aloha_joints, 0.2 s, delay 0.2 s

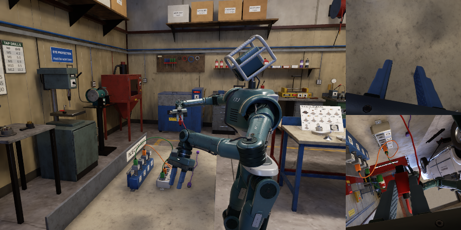R joints 61 78 -67 82 -31 87 -90, 414 -350 269, -4 89 -45, -100 0 9, 19. L joints 58 67 -70 120 -127 91 -80, 426 344 154, 25 28 -93, 75 -66 0, 35. Torso joints 497. Base. Camera 401 1220 628, 4 -98 -20, -100 -4 0
[1.014, 1.168, -1.224, 2.092, -2.217, 1.592, -1.390, 0.32, 1.057, 1.368, -1.172, 1.428, -0.544, 1.516, -1.573, 0.17, 0.497, 0.000, 0.000, 0.000]

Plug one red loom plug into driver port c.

[1.016, 1.169, -1.222, 2.093, -2.213, 1.595, -1.391, 0.32, 0.978, 1.292, -1.267, 1.638, -0.505, 1.119, -1.608, 0.00, 0.495, 0.000, 0.000, 0.000]
